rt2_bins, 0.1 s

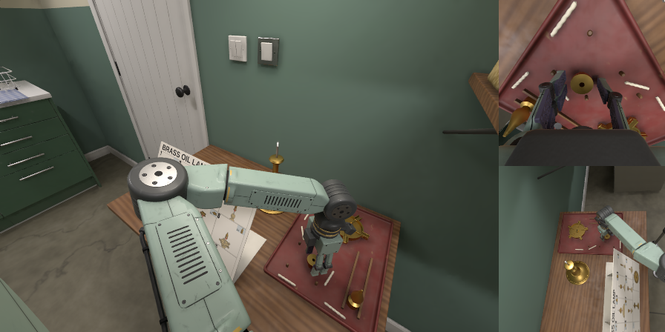R 603 35 42, 0 0 -100, 76 64 0, 54. Base. Camera 232 43 614, 70 40 -59, 50 -87 0

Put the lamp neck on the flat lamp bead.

0 128 128 128 128 128 128 141 128 128 128
